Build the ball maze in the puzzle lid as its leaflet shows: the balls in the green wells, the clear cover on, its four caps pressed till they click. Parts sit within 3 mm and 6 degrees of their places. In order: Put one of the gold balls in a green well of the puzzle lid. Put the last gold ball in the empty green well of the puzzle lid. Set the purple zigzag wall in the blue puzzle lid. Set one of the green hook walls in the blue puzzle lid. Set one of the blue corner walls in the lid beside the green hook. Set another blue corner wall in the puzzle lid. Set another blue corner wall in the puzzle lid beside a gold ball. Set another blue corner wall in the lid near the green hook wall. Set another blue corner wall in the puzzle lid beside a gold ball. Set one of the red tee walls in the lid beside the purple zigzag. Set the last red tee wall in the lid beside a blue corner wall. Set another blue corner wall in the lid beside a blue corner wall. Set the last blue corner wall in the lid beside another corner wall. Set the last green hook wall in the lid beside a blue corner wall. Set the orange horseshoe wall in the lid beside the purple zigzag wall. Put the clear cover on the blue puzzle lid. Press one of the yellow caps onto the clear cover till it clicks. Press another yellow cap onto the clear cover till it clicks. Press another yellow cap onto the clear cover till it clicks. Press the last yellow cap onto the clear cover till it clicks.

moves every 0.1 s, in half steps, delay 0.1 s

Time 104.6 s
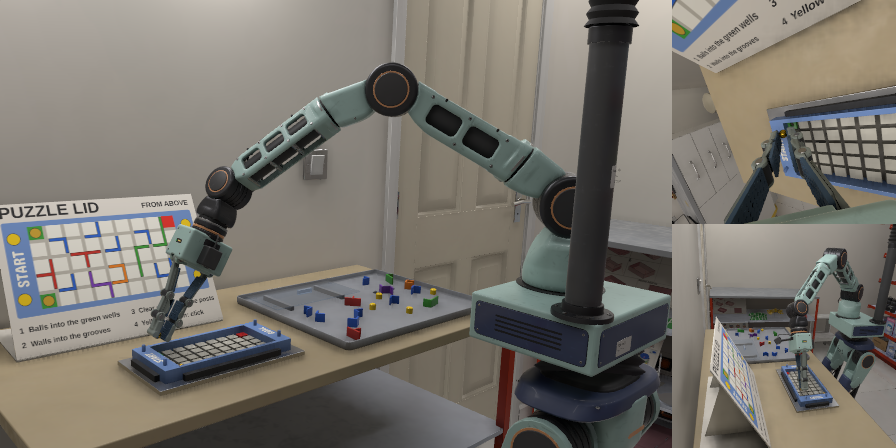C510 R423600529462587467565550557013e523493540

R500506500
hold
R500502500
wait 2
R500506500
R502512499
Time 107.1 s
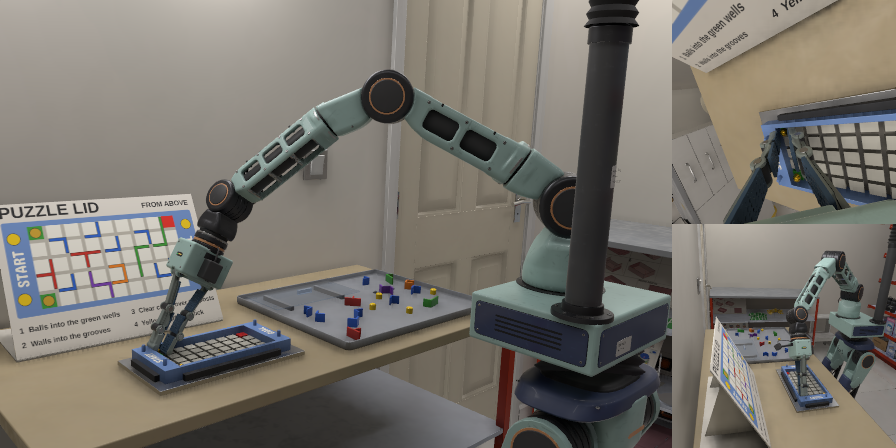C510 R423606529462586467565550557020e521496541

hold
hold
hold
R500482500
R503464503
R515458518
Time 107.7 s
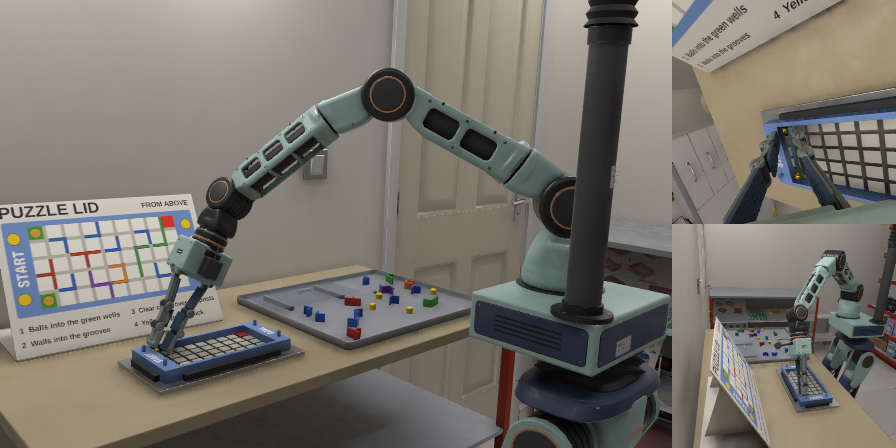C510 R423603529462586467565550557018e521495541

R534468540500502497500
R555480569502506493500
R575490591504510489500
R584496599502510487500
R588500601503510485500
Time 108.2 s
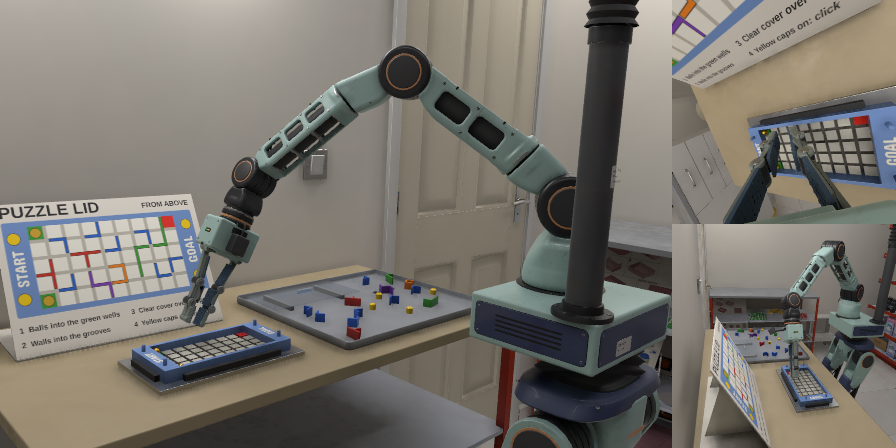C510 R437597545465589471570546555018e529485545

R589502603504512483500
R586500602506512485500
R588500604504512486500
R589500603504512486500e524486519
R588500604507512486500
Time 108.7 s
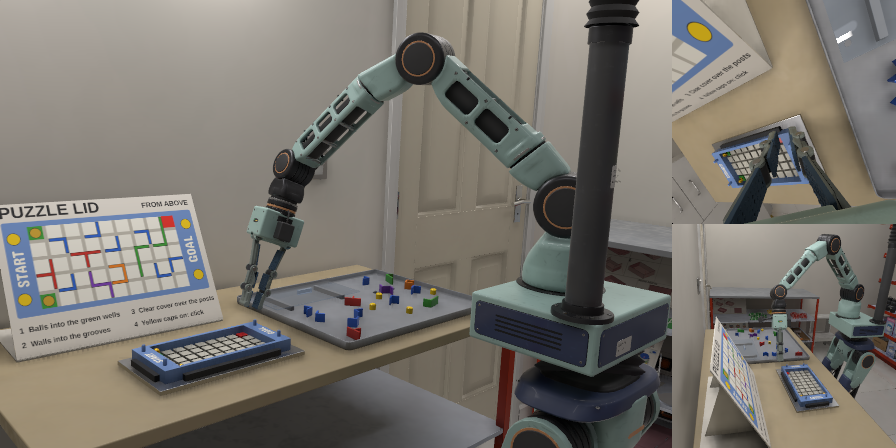C510 R461597573473594477581534548018e538478554

R586500602507512486500
R589500605507512486500
R589502603507512486500
R587500600505512488500
R585500601505512488500
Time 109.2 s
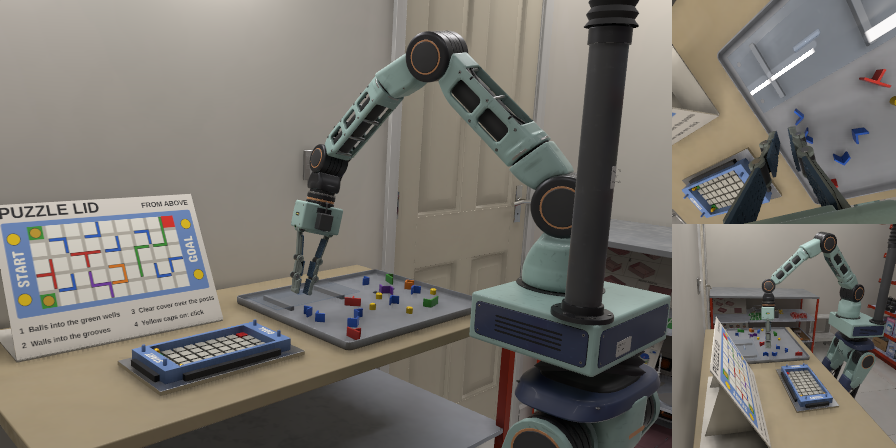C510 R485597601482597485589522540018e544475560

R589500605507512486500
R588500601508512488500
R589500603508512488500
R586500602508512488500e506518532
R586500602508514488500e504522533
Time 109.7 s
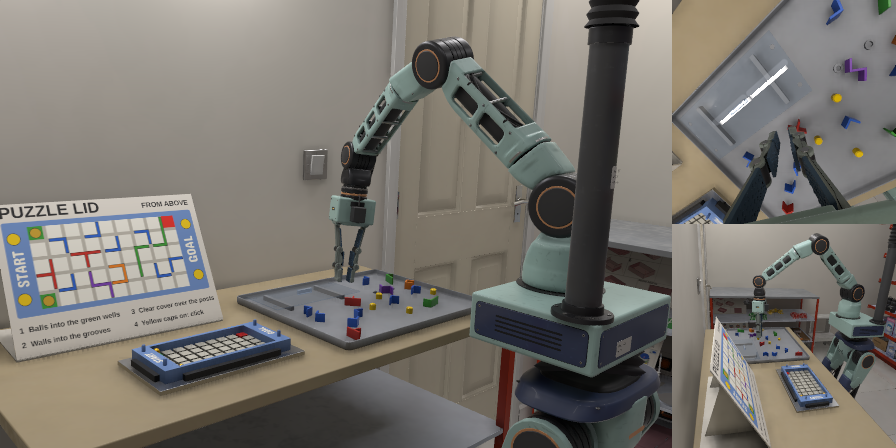C510 R509597629492599493595510530018e549478570

R583500598509512489500
R579506590508510491500
R566512578506508492500
R548522557505506496500
R528528534
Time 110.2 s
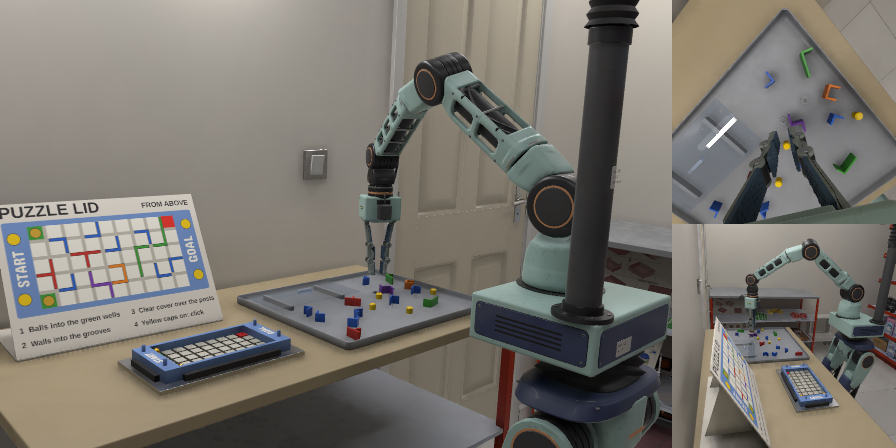C510 R529599653500600499598501521018e551485580

R514526517
R504520507502500499500
R500512500
R499508498
hold
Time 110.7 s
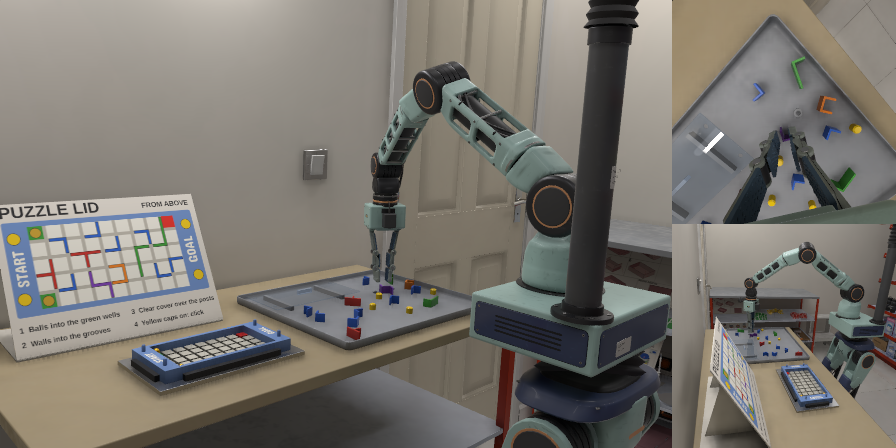C510 R532604657500600500598500520018e552489585

hold
hold
R498506501
R495512504
R493516504
R494514502
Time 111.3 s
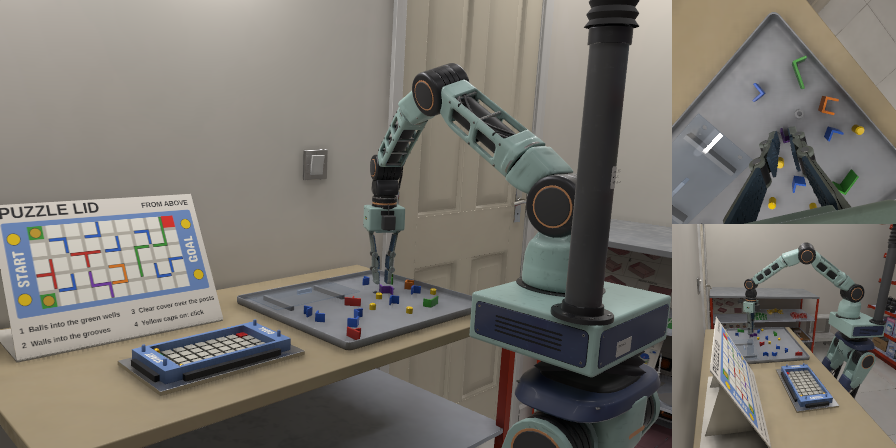C510 R532606657500600500598500520018e551490585

R498512501
R500512500
R500508500
R500504500
hold
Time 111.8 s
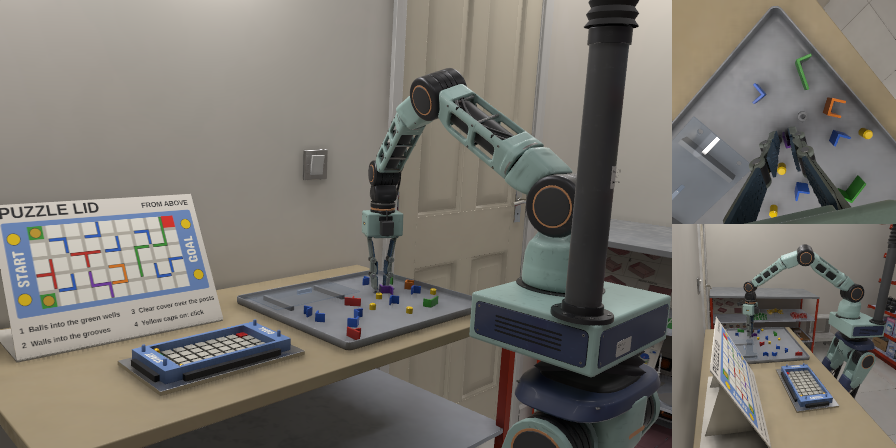C510 R531609657500600500598500520018e550492586

R500500500500500500482
hold
hold
hold
hold
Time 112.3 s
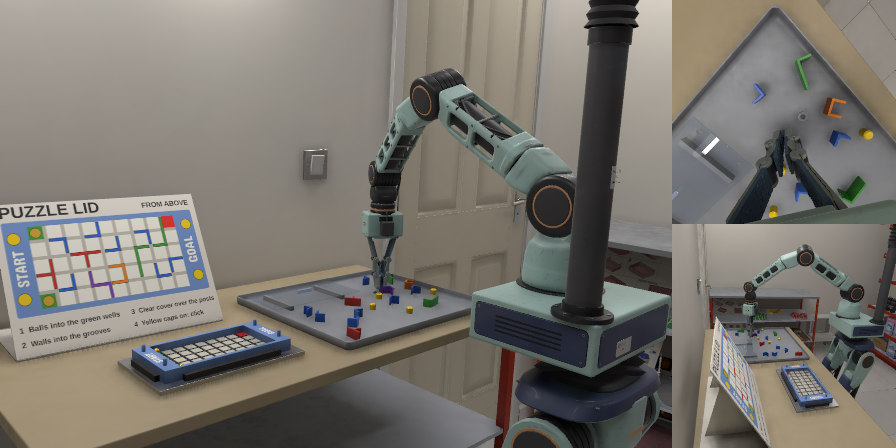C510 R531610657500600500598500520003e550492586

hold
hold
hold
R500480500
R499458498
R491442486
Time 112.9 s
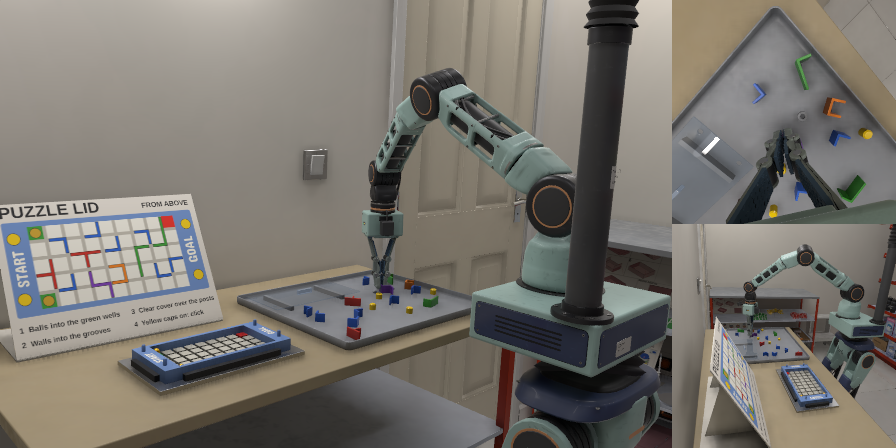C510 R531608657500600500598500520003e551491586

R480440470500498500500
R462454446500494500500
R447472425500492500500
R436488405499490498500
R429498395499488498500e473474434
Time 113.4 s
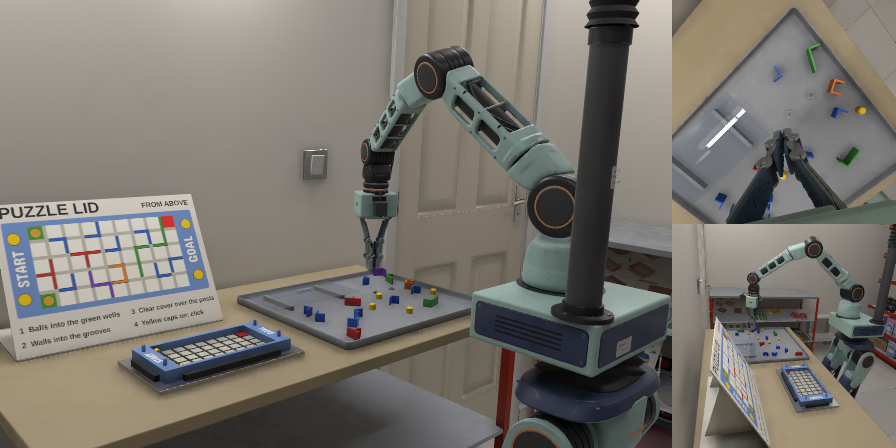C510 R523595646499600501597501524003e550481575

R428502393500486500500e473478434
R424500391500486500500
R425498393497488500500
R426500390497488500500
R425500393500488500500
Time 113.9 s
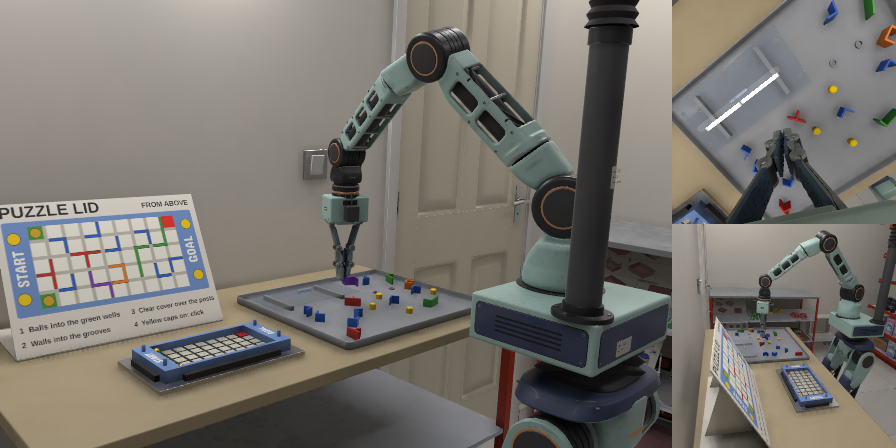C510 R504595617500600500594500535003e544474558

R426500390500488500500
R427500392498486501500
R427500392498486501500
R424500391498488501500
R424502391498488501500
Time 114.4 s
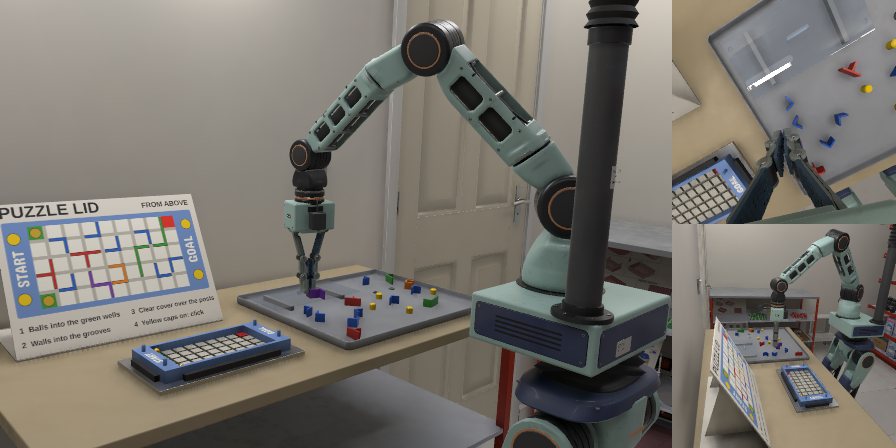C510 R484595588500600500589500546003e539473543

R426502390500486500500
R428500393500486500500
R427500392498488501500e472524448
R425500393498488501500
R427500392500488500500
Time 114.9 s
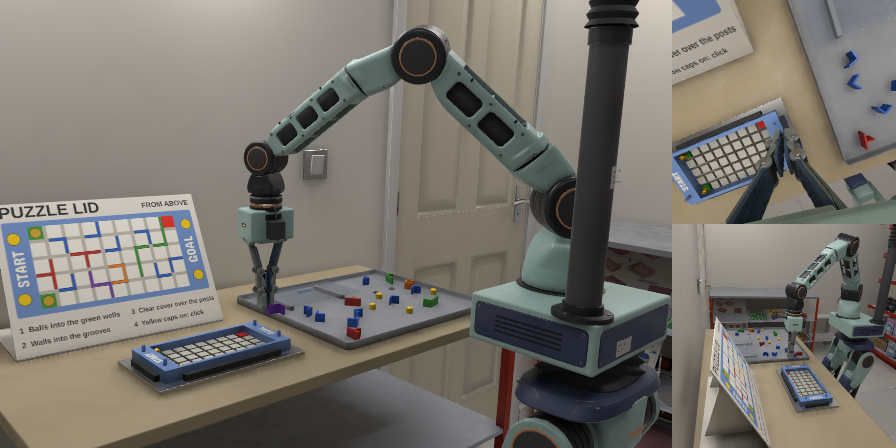C510 R464595558500600500582500557003e532478530

R429500398501488502500
R434504404500488503500
R444508419498490501500
R460514440
R472516461498498501500
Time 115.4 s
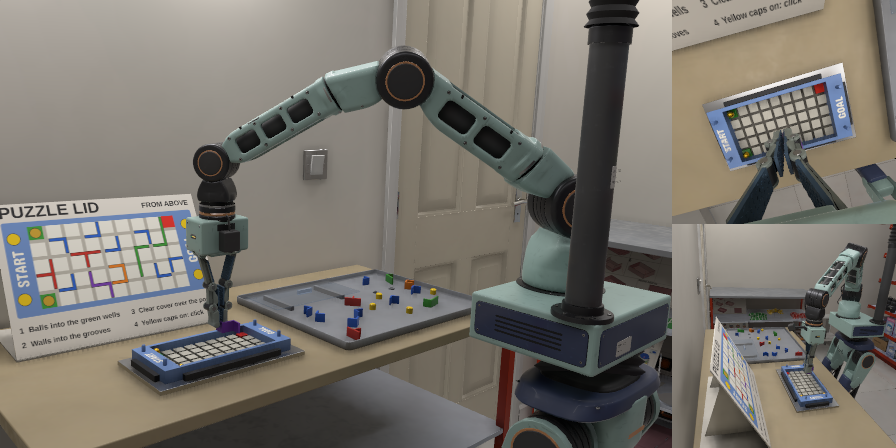C510 R446596531501600500576499565003e524489519

R485516479
R492514491
R497512497
R500508500
hold
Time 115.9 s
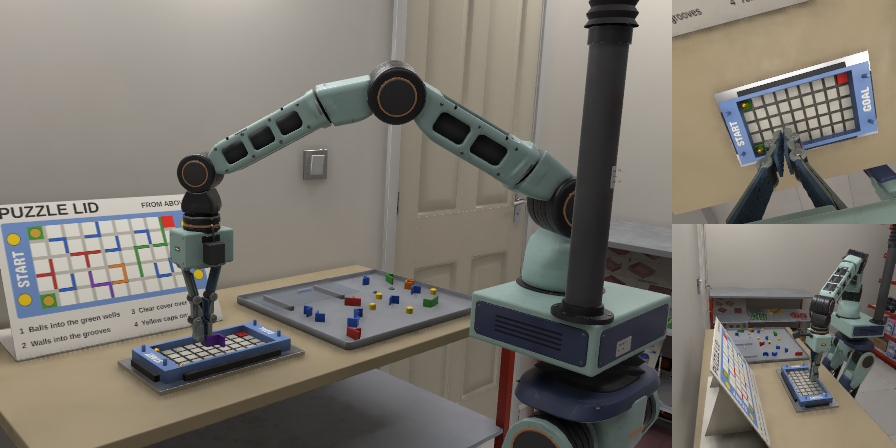C510 R442599525500600500575500566003e521494517

R500504500
hold
hold
hold
R500500500
R500504500
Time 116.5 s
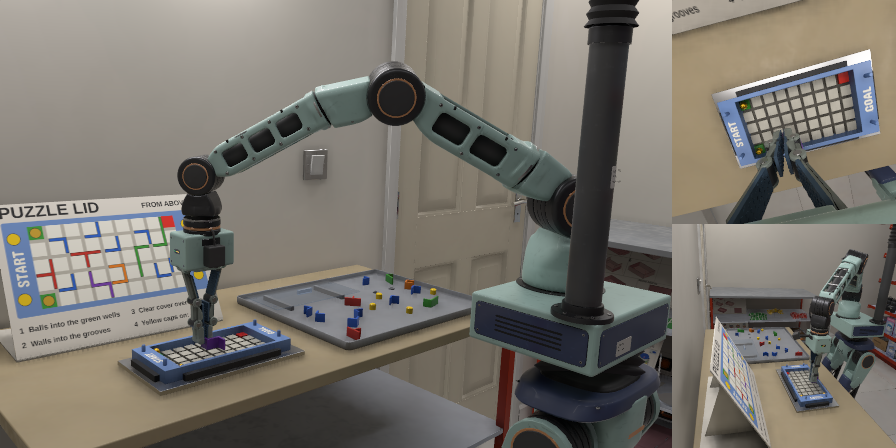C510 R442600525500600499575500566003e521494517

R500508500
R500510500
R500510500
R500510500
R500512500
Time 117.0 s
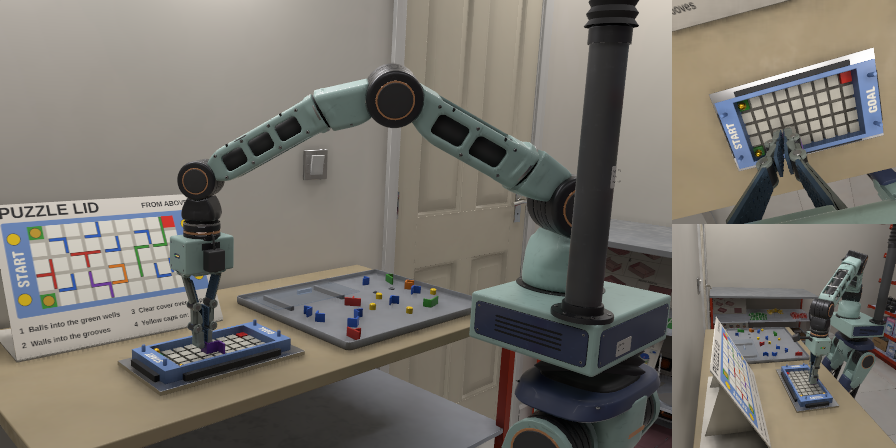C510 R442603525500600499575500566003e521495517

R500512500
R500510500
R500510500
R500510500
R500510500
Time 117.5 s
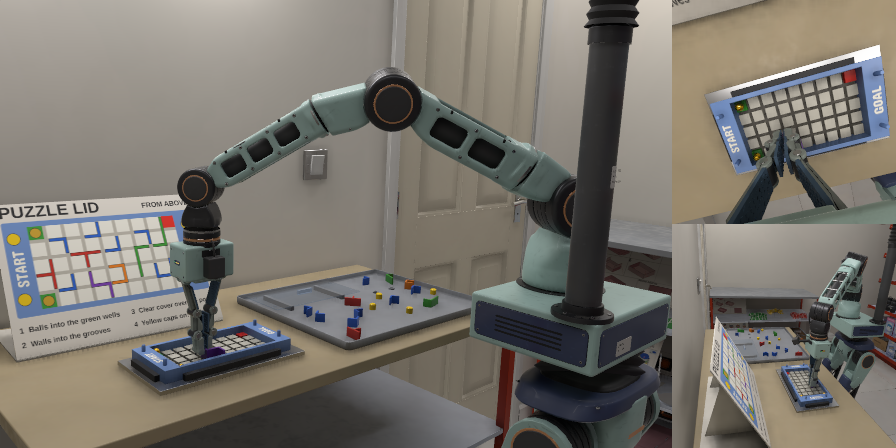C510 R442606525500600499575500566003e520497517

R500510500
hold
R500508500
hold
hold
R500500500500500500510
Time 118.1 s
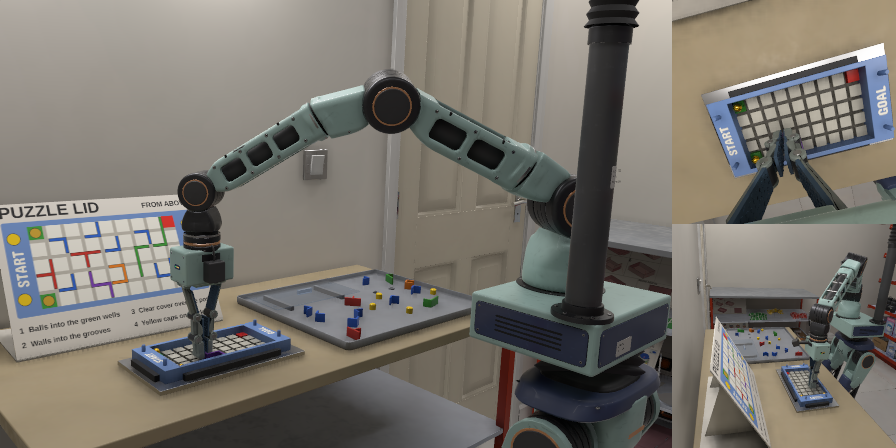C510 R442607525500600499575500566003e519498517

R500500500500500500505
hold
hold
hold
hold
R501480502
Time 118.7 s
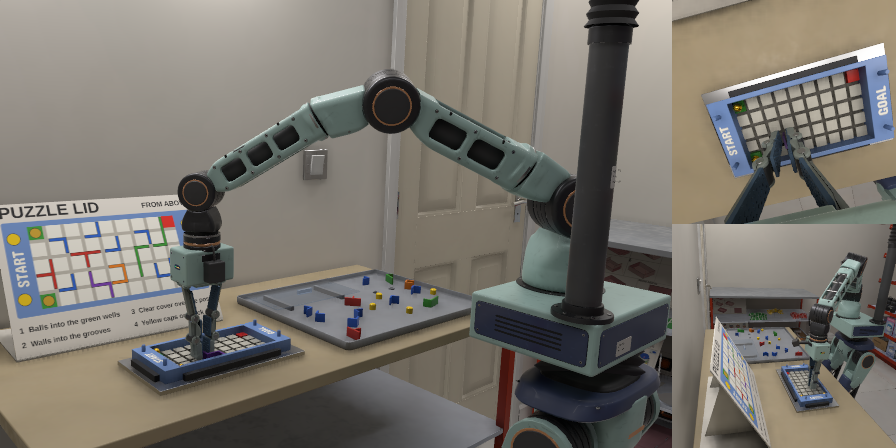C510 R442607525500600499575500566011e519498517

R507462505500500500507
R527456522500498500500
R547462544
R572474567500496500500
R590488581502492499500
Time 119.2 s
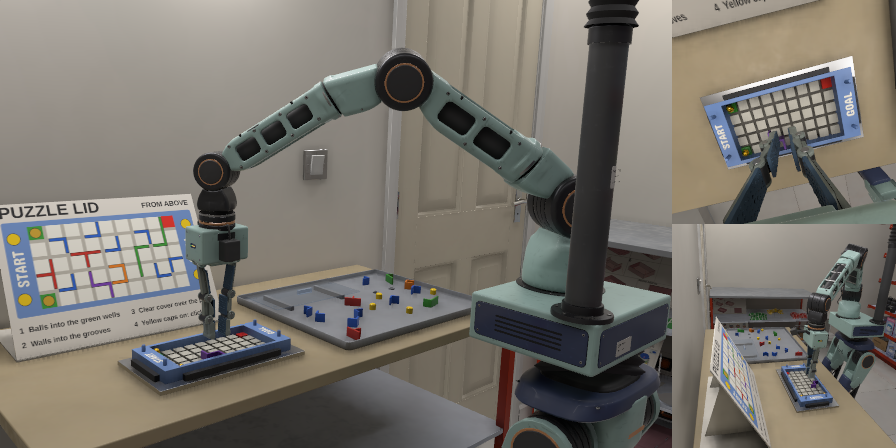C510 R449598532499600500575501567018e524489519

R598498588500492497500
R598500588500494497500
R599500586500494497500e545456535
R598498585500492500500e542462535
R600500588499492498500
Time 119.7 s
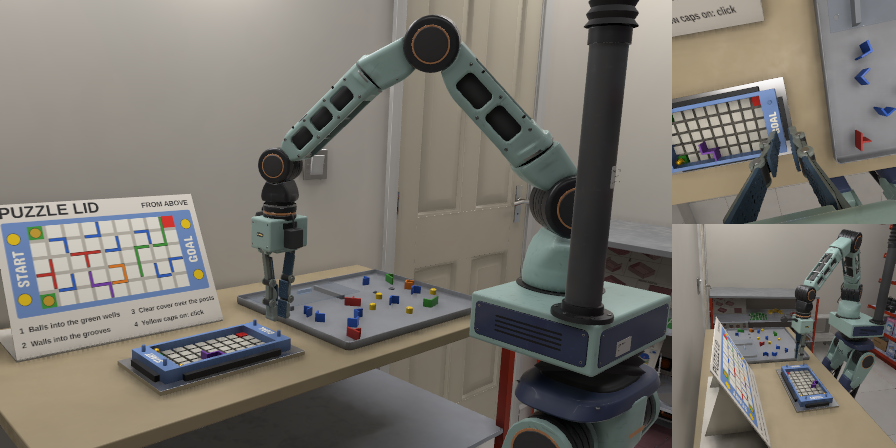C510 R476598556500600500570500572018e537473529

R599500589500492497500
R599500589500492497500
R599500586500494497500
R599500586502494499500
R599500586502492499500
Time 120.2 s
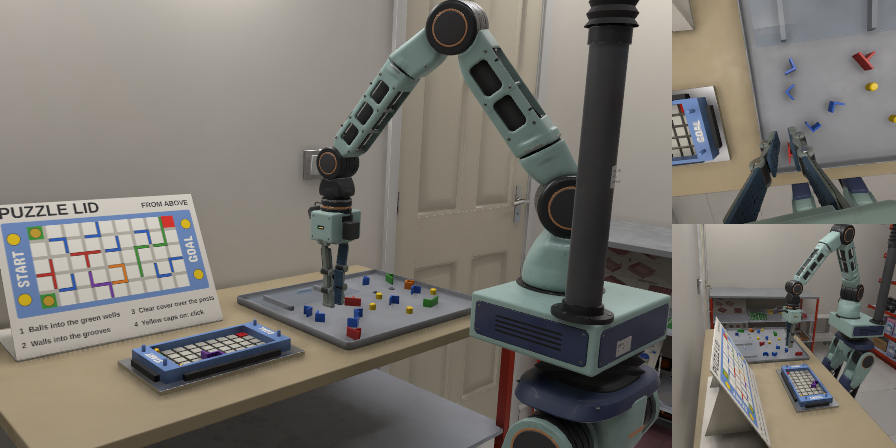C510 R503597580500600500564501577018e549465542

R599500586500492497500
R599500589500492497500
R596500586500494500500
R599500586500494500500
R600500588500492497500
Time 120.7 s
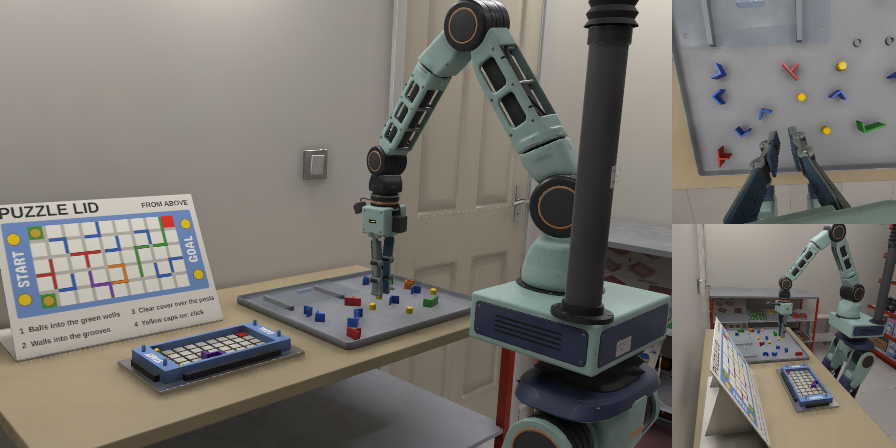C510 R529597604499600500559501581018e561462554

R599502586500492497500e526508543
R587506575502494499500e522510542
R574512566502496499500e519514541
R553522547e508516538
R533528530502498499500
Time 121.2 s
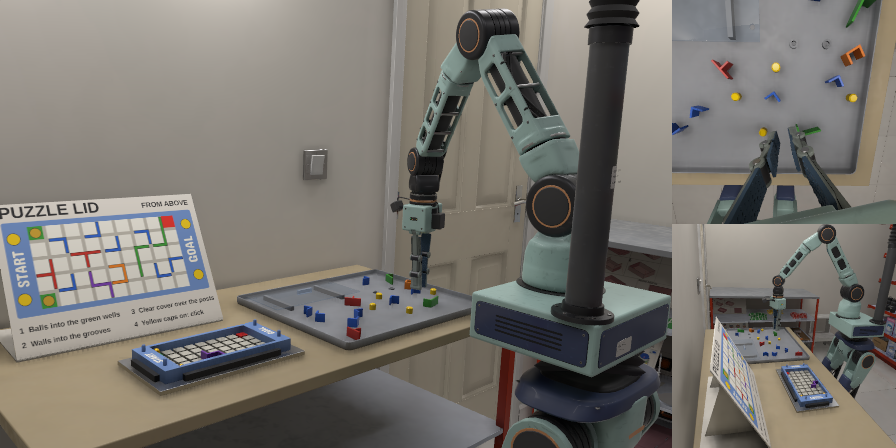C510 R553599624500600500554501584018e569464567

R513524512
R504518505
R501512502
R500506500
hold
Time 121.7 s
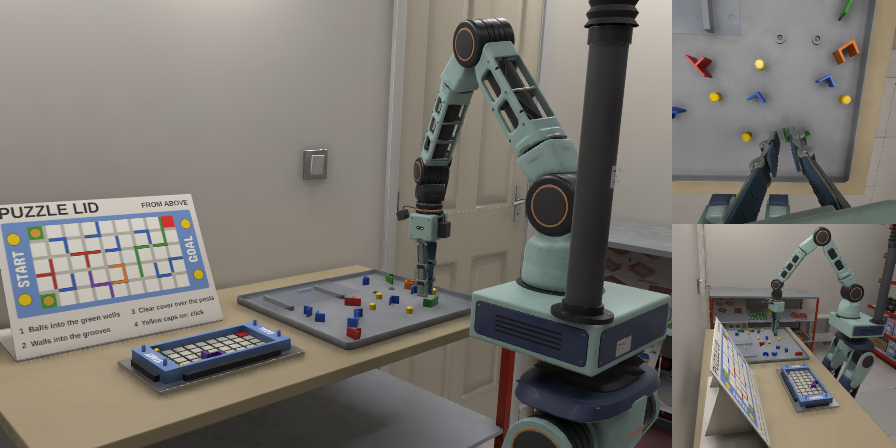C510 R556605627500600500553500584018e568467572

hold
R500500500
hold
R500502500
R500506500
R501510502
R501514502
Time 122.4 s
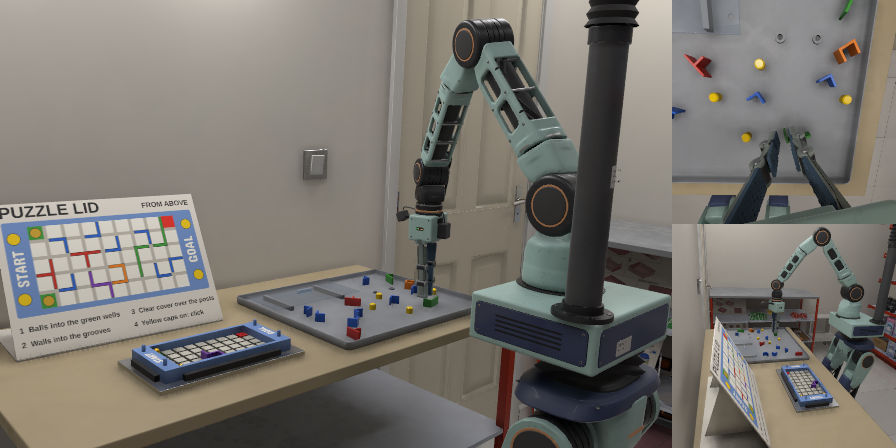C510 R555605627500600500554500584018e568468573

R500516503
R498514501
R500512500
hold
R500504500
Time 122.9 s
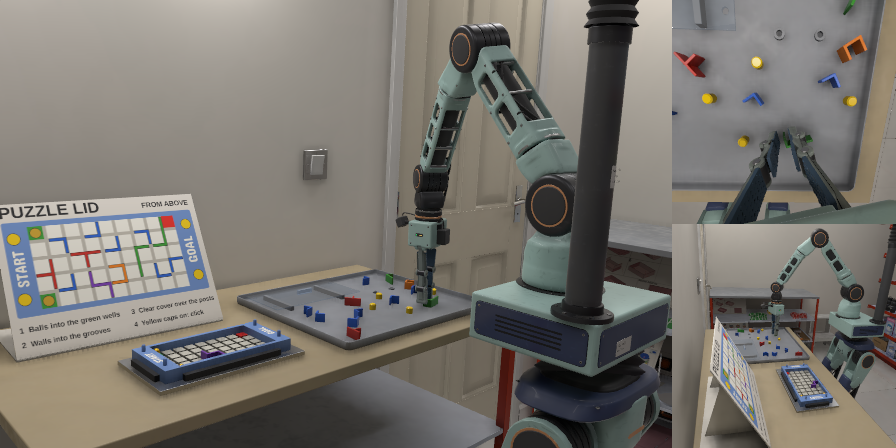C510 R555609627500600500554500584018e567470575

hold
R500502500500500500482
hold
hold
hold
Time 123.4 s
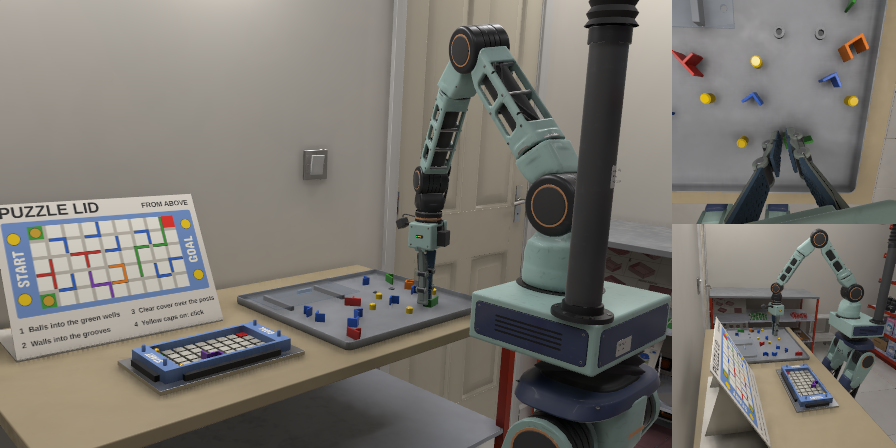C510 R556610627500600500554500584006e567470576

hold
hold
hold
hold
R500476500
R497454497
